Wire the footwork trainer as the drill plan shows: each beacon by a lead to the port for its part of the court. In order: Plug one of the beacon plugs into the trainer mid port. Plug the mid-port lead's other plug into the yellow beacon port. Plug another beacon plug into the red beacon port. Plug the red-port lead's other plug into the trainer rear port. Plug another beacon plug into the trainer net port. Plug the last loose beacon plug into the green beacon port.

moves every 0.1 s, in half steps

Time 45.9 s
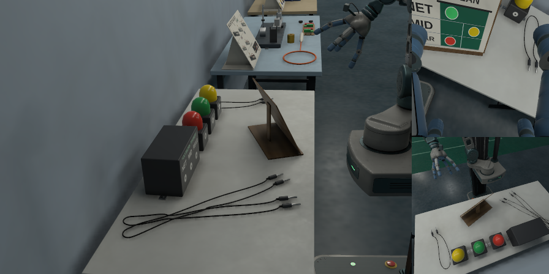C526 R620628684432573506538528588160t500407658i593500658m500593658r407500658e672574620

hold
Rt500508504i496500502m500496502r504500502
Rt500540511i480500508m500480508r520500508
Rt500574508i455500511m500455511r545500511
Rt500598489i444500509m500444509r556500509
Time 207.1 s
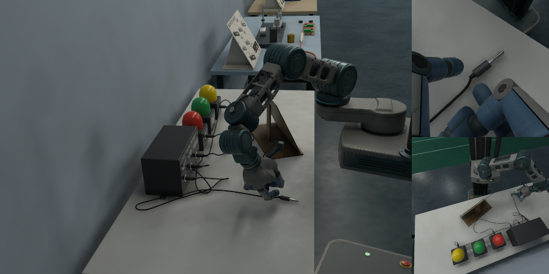C526 R545701549547584528475543413022t500459657i476500599m500499651r479500625e554604571

Rm500496496
Rm500497496
Rm500497496
Rm500497496
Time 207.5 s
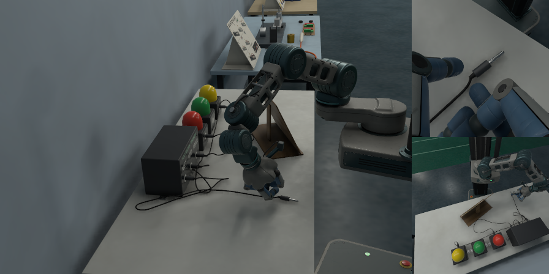C526 R545701549547584528475543413017t500459657i476500599m500494645r479500625e554604571

hold
Rm500499499
hold
R502502499
R511516499500502500500
R521530497499504498500
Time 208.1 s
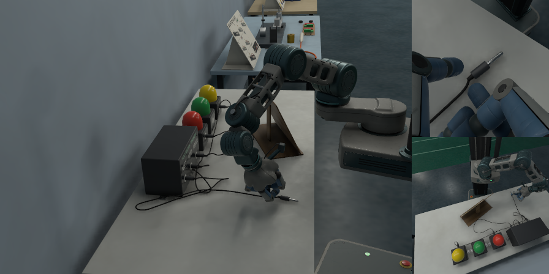C526 R547704549548584527474543414015t500459657i476500599m500493643r479500625e554604571

R520538498
R513538499498502501500
R507532501
R503522501500502500500
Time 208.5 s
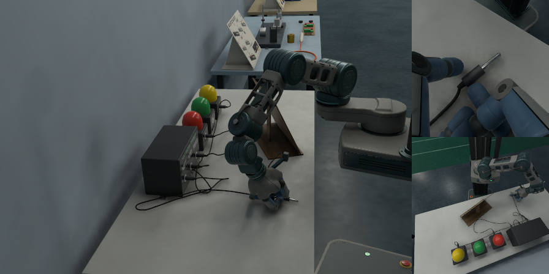C526 R550711548548584526473543414015t500459657i476500599m500493643r479500625e554607570

hold
R499502498
R500500500
hold
Rt500509500
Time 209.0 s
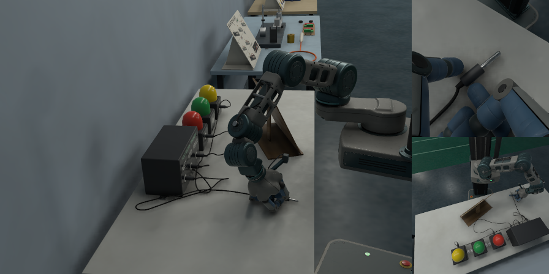C526 R549712548548584526472543414015t500459657i476500599m500492643r479500625e553608569

Rt500513501m500501500
Rt500513500
Rt500511500
Rt500516498
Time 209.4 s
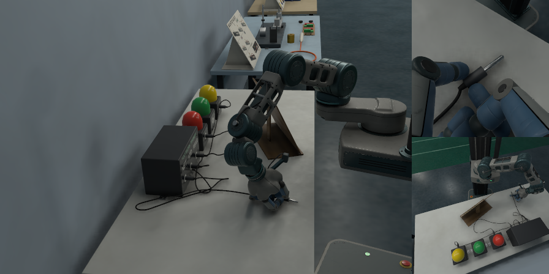C526 R549711549549583527473543414007t500468659i476500599m500494643r479500625e553608569

Rt500517497m500499500
Rt500520494m500498500
Rt500522490m500496499
Rm500494497
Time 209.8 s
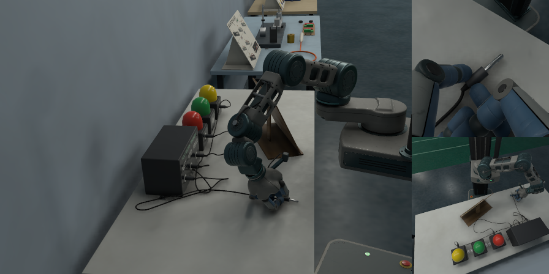C526 R549711549549583527473544415004t500473659i476500599m500496646r479500625e553608569

R500508496t500519490m500492494
Rm500489491
Rt500517491m500489490
Rt500518490m500489490
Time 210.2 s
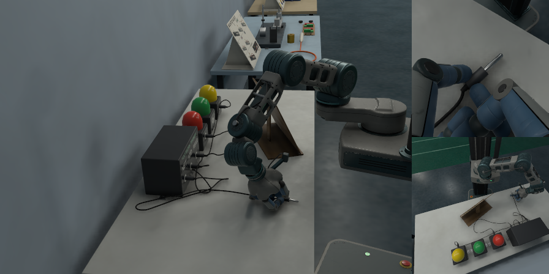C526 R549711549549583527473544414004t500472658i476500599m500495645r479500625e553608569

R501504497t500519490m500489490
R499488498t500521490m500489490
R499470498t500522490
R500456500
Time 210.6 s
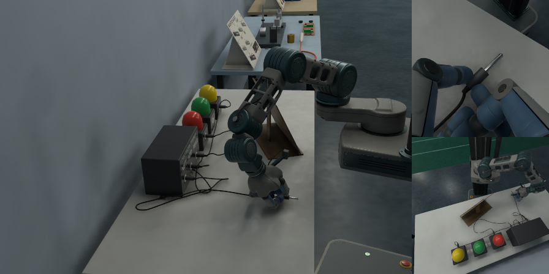C526 R549707548548584526472543414004t500474657i476500599m500497646r479500625e554606570

R501456502
R500474500
R500490500
hold
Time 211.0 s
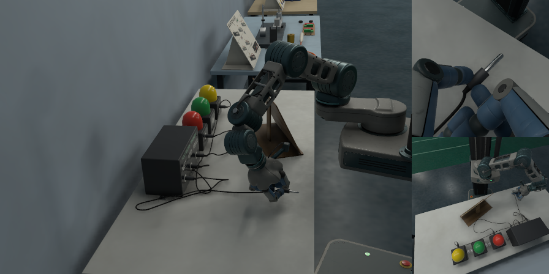C526 R549702548548584526472543414004t500475657i476500599m500498646r479500625e555602571

R500500500
R500498500501502502500
R494484501507512508500
R490466503515524515500
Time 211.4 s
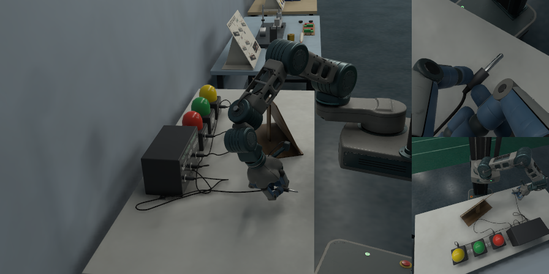C526 R548700548547585526466544417004t500475657i476500599m500498646r479500625e556601572

R483448507522536522500
R479436507527546528500
R471432509528552530500
R465436510526554531500
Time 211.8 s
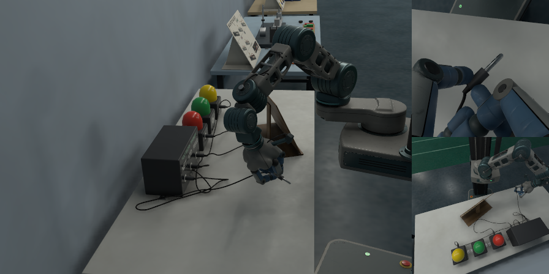C526 R543687550538588527432547444004t500475657i476500599m500498646r479500625e561591574

R459440513525554532500
R455444518526554534500
R449448519524554535500
R444452519521554534500
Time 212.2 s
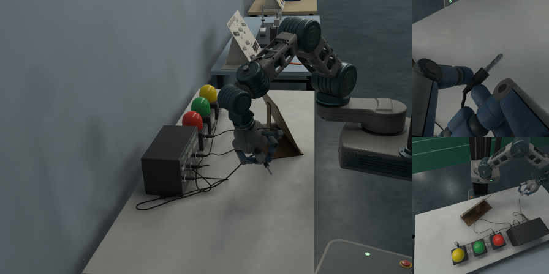C526 R532675554528592529407533485004t500475657i476500599m500498646r479500625e565586576

R441456521519554535500
R440460524518554536500
R441464526516554537500
R441466530516556537500
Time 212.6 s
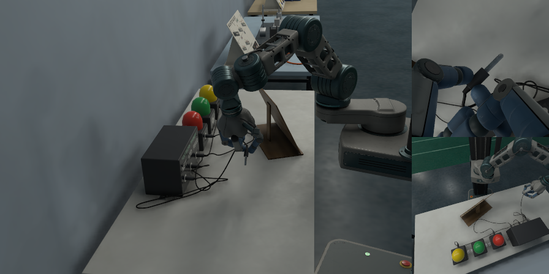C526 R519666560516594530404508527004t500475657i476500599m500498646r479500625e565584573

R444470536513556536500
R449474540511556537500
R452478550509556536500
R454482553507556537500
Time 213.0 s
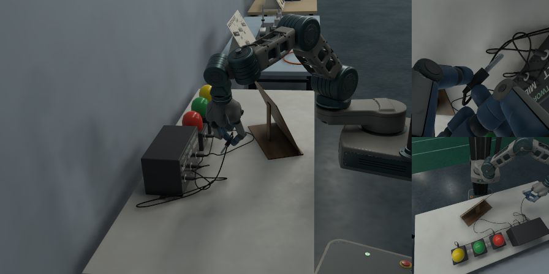C526 R508661569505595531425483564004t500475657i476500599m500498646r479500625e563584573

R457488558504556537500
R462492564502556536500e500508550
R467496576500558537500
R472500586499556535500
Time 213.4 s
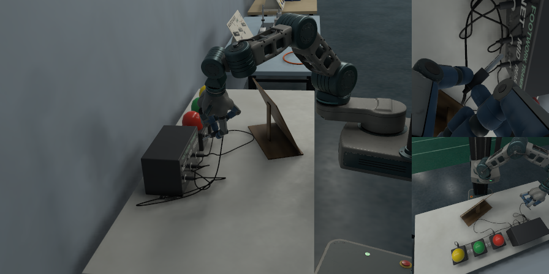C526 R500660583494594533465467588004t500475657i476500599m500498646r479500625e564585583

R484502598497548531500
R497506609497540527500
R508510614496532521500
R515514613494522515500
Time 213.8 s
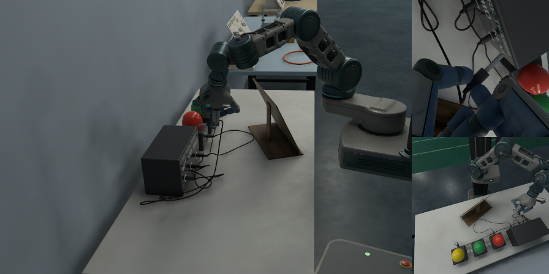C526 R499662606486593534497465594004t500475657i476500599m500498646r479500625e570584601

R518516611495516512500
R521516612496514509500
R520516610497512506500
R518518611498508505500
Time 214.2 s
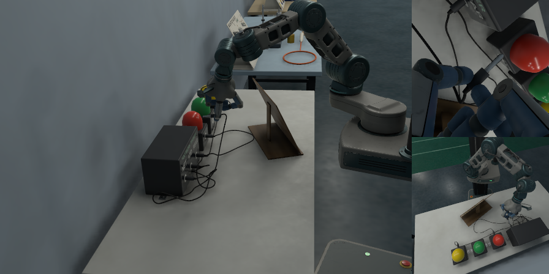C526 R503665630484593533508468594004t500475657i476500599m500498646r479500625e578582616

R520522610500506504500
R523522611e525506557
R522522609
R522524609498500501500
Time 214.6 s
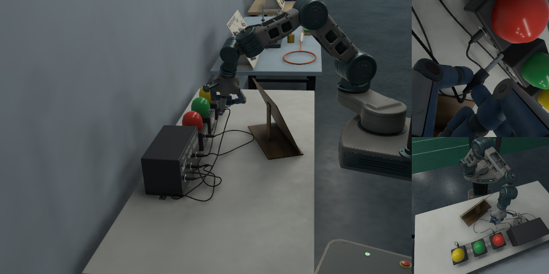C526 R508670653483593534510468594004t500475657i476500599m500498646r479500625e583582628

R522532606
R522538605
R524546601
R523556595
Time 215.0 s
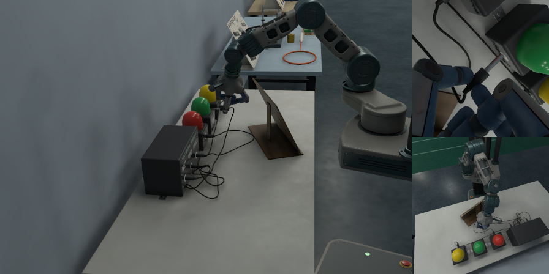C526 R513679675483593533511468594004t500475657i476500599m500498646r479500625e585584639

R521570582
R517580568
R512574551
R507558533
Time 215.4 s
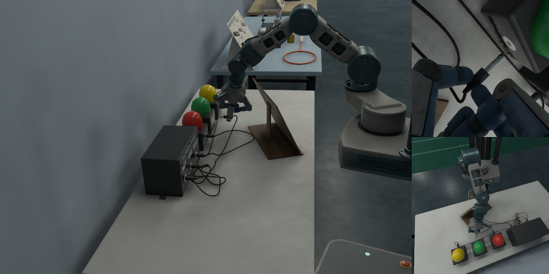C526 R516695688483593533511468594004t500475657i476500599m500498646r479500625e582591648

R503532514
R503512505
hold
hold
hold
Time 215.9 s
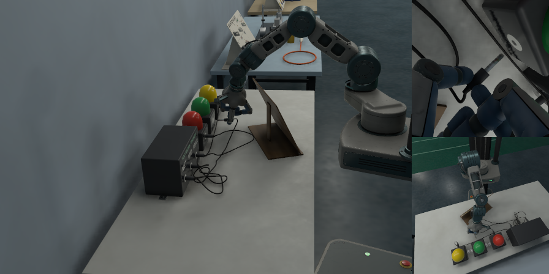C526 R516697690483593533511468594004t500475657i476500599m500498646r479500625e581593650

hold
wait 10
R485502502502500503500
R472502504504500507500e495518498
R472502504e495516498
